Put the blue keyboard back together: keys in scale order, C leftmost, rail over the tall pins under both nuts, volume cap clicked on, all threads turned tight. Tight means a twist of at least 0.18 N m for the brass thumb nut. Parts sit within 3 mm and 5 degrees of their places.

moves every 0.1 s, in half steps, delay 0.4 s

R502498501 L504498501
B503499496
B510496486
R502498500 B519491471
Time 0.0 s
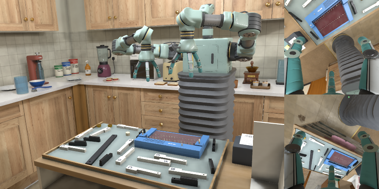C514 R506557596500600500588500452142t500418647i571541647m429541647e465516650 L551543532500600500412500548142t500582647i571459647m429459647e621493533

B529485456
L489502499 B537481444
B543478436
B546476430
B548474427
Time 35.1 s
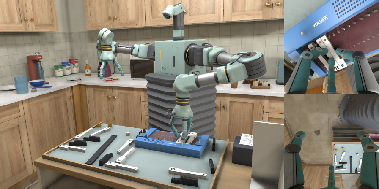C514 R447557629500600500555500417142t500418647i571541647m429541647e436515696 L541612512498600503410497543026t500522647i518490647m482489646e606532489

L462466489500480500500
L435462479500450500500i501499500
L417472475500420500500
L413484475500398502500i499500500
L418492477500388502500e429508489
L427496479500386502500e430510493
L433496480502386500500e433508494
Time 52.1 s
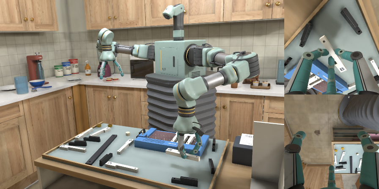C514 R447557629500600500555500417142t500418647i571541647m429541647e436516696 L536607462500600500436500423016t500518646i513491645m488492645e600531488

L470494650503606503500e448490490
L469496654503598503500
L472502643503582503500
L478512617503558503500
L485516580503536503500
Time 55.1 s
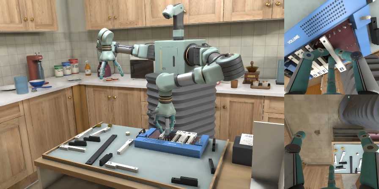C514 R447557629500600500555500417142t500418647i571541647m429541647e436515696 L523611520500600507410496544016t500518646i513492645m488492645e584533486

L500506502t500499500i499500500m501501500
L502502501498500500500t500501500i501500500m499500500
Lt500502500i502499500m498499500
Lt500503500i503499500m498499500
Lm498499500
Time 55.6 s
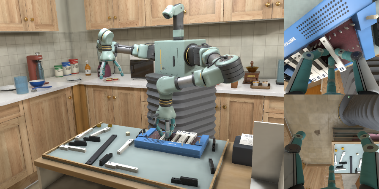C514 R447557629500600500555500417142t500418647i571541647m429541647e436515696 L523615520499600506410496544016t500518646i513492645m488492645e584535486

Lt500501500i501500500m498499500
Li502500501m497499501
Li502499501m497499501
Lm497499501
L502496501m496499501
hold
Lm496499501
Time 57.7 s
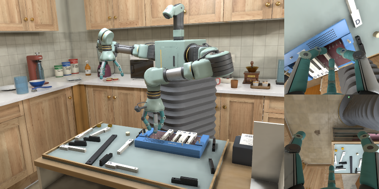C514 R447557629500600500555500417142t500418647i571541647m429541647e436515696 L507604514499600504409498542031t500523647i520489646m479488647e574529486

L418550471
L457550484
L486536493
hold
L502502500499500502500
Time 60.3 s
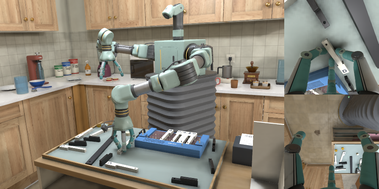C514 R447557629500600500555500417142t500418647i571541647m429541647e436515696 L475620503500600500408500539024t500519647i518490646m482490647e542538495

Lm503503499
Li497502499m503503499
hold
hold
hold
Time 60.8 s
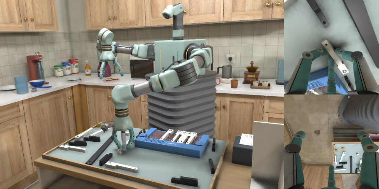C514 R447557629500600500555500417142t500418647i571541647m429541647e436515696 L475620503500600500408500539019t500518646i515491645m486491645e542538495

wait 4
L502482501
L504464501
L509426504
L521398511i499503499
L555392529502502500500
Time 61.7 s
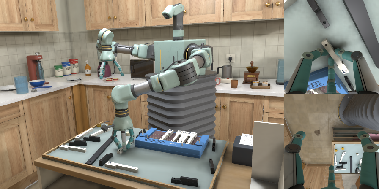C514 R447557629500600500555500417142t500418647i571541647m429541647e436515696 L475620503500600500408500539018t500518646i514491645m486491645e542538495

L593410549502504500500
L625444563504506499500
L640472572504508499500
L645500575
L638522572504506499500i498502499
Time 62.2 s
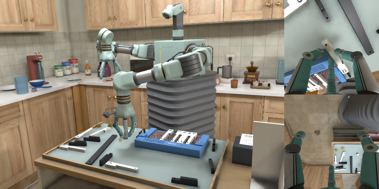C514 R447557629500600500555500417142t500418647i571541647m429541647e436515696 L479604506500600500408500540018t500518646i514491645m487491645e546529493

L607544556
L569554536504504499500
L533544516
L512524507
hold
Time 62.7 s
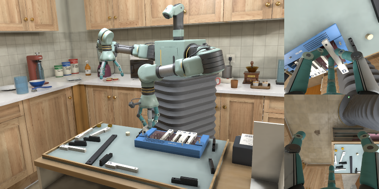C514 R447557629500600500555500417142t500418647i571541647m429541647e436515697 L507601520500600502410499544018t500518646i514491645m487491645e566526487

hold
L502498501
hold
hold
L502500501502498500500
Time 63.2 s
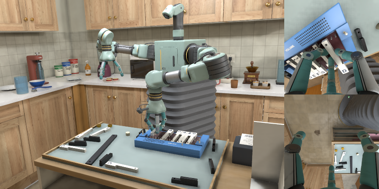C514 R447557629500600500555500417142t500418647i571541647m429541647e436515696 L513608523500600503411499545018t500518646i514491645m487491645e571531486

L502502501504498501500
L502506501
L502508501
L502512501
L502512501
L502512501498500500500
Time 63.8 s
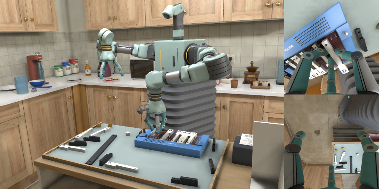C514 R447557629500600500555500417142t500418647i571541647m429541647e436515696 L513609523500600505410498544018t500518646i514491645m487491645e571531486

L500508502496500501500
L502508501
L503506503496500501500t500497499m502502499
L502504501t500499500i499501500m501501500
L502502501t500501500i501500500m499500500
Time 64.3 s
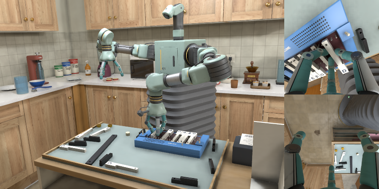C514 R447557629500600500555500417142t500418647i571541647m429541647e436515696 L513611523500600505410498544018t500518646i514491645m487491645e572533486

Lt500502500i502499500m498499500
Lt500502500i503499500m498499500
Li502499500m498499500
Lm498499500
Lt500501500i502499501m497499501
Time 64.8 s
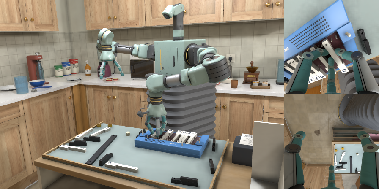C514 R447557629500600500555500417142t500418647i571541647m429541647e436515696 L513613523499600503410498544019t500519647i514491646m486491646e571534486

hold
Lt500501500i502499501
L502496501m498500500
hold
Li501500500m499500500
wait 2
L495472503t500501500i501500500m499500500
L480448509
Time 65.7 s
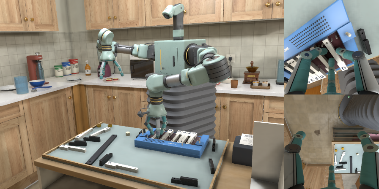C514 R447557629500600500555500417142t500418647i571541647m429541647e436515696 L513613523499600503410498544027t500522647i518489647m481489646e571534486

L442438523498502500500
L403446539498506500500
L373466551498508500500
L358482557498508500500
L356492559498510500500
L356496559498510500500
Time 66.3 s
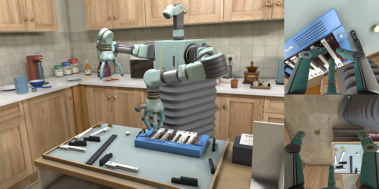C514 R447557629500600500555500417142t500418647i571541647m429541647e436515696 L508606525499600503411498545029t500523647i519489647m480489646e569531487

L358498559498510500500
L358498559498510500500
L358498559498510500500
L358500557498510500500
L359510556499510502500
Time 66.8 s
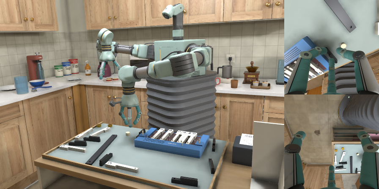C514 R446557629500600500555500417142t500418647i571541647m429541647e436515696 L479603536500600501414499550029t500523647i519489647m480489646e540529496

L369524552499508502500
L403542539499506502500
L441552521
L477544508
hold
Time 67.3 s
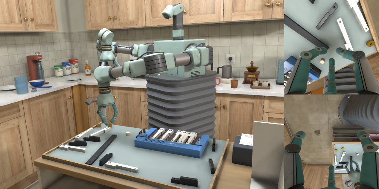C514 R446557629500600500555500417142t500418647i571541647m429541647e436515696 L449604547501600500417501556029t500523647i519489647m480489646e514530516

hold
hold
L504498499
hold
hold
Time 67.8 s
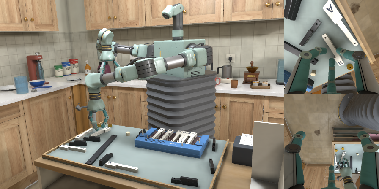C514 R447557629500600500555500417142t500418647i571541647m429541647e435515696 L438612551501600500419501558029t500523647i519489647m480489646e504536530

hold
L505496497
hold
hold
hold
hold
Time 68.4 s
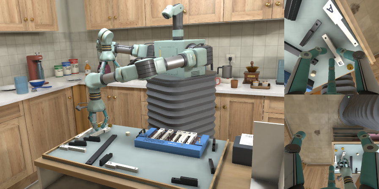C514 R446557629500600500555500417142t500418647i571541647m429541647e436515696 L438612551500600500419500558029t500523647i519489647m480489646e504537529

L504508501500502500500
L504520501
L504532501
L504532499
L504528499
L504520499
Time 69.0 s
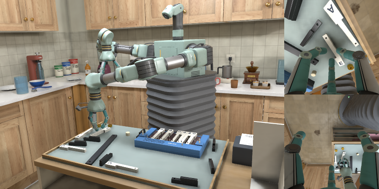C514 R447557629500600500555500417142t500418647i571541647m429541647e436515696 L438613551500600500419500558029t500523647i519489647m480489646e504537529

L504512501
hold
hold
Lt500496500i496502500m503502500
Lt500495500m504502500
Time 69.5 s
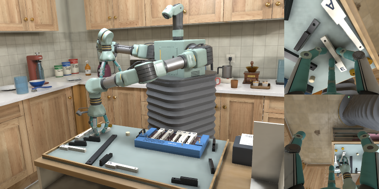C514 R447557629500600500555500417142t500418647i571541647m429541647e436515696 L439619551500600500419501559029t500523647i519489647m480489646e504541530

Lt500495500i496503500m504502500
Lt500498499i498501499m502501499
Lt500495498i494504497m505503497
hold
hold
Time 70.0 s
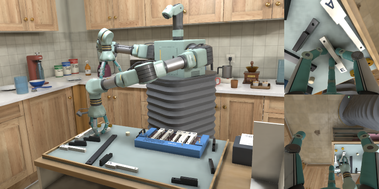C514 R447557629500600500555500417142t500418647i571541647m429541647e436515696 L439620551500600500419501559023t500519647i517490647m483490646e504541531

Li497502499m503502499
hold
Li498503499m502502500
hold
hold
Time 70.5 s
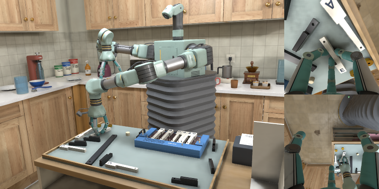C514 R447557629500600500555500417142t500418647i571541647m429541647e436515696 L439620551500600500419501559017t500518646i513491645m486491645e504541531

hold
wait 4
L504482499
L504464499
L504428499
L512398497502498500500
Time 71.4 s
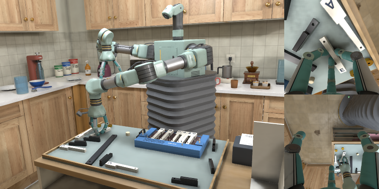C514 R447557629500600500555500417142t500418647i571541647m429541647e436515696 L439620551500600500419501559017t500518646i513491645m486491646e504541531

L538382488502496500500
L572390476502494500500
L611422464502492500500
L635454454502492500500
L648480450502490500500
